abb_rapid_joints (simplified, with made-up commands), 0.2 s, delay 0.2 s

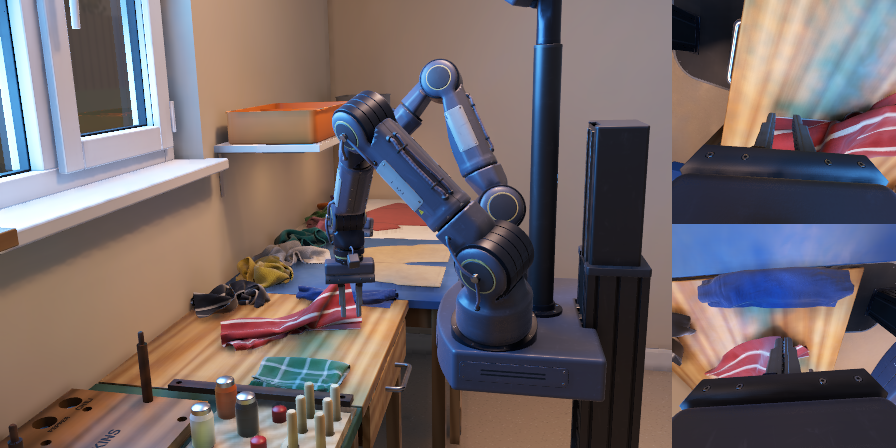R joints -11 25 -15 112 -2 41 -93, 426 -194 874, 4 21 -98, -100 -2 -5, 1. L joints -26 51 12 104 -38 45 -8, 383 -37 812, 0 0 -100, 97 25 0, 24. Torso joints 466. Base. Camera 41 1355 1353, 25 -94 -23, -97 -25 -4
T_ROB_R: MoveAbsJ [-11.0,24.6,-15.4,112.1,-2.4,41.0,-92.9], v10, fine, tool0;
T_ROB_R: g_MoveTo 1.1;
T_ROB_L: MoveAbsJ [-26.3,50.9,12.2,104.0,-38.0,45.0,-8.4], v10, fine, tool0;
T_ROB_L: g_MoveTo 23.7;
Set_torso [465.7];
Set_base [0.0,0.0,0.0];

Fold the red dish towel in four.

T_ROB_R: g_MoveTo 0.0;
T_ROB_L: MoveAbsJ [-29.5,57.0,10.4,101.3,-38.9,41.9,-3.8], v150, fine, tool0;
Set_base [0.0,-0.1,0.0];
